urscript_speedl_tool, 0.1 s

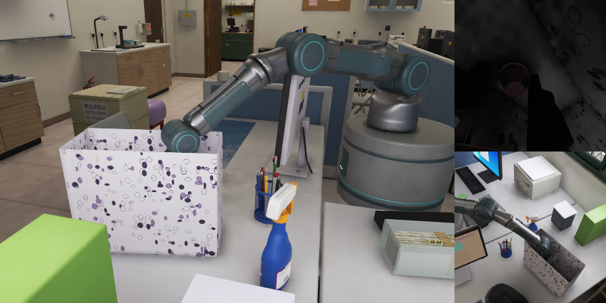R -169 512 742, -24 97 -4, -83 -23 -51, 66. Camera 543, 0 37 93, 100 -1 0

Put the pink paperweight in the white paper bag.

speedl(in_tool([-0.002, 0.011, -0.015, 0.00, 0.00, 0.00]), a=5)
rq_move(69)
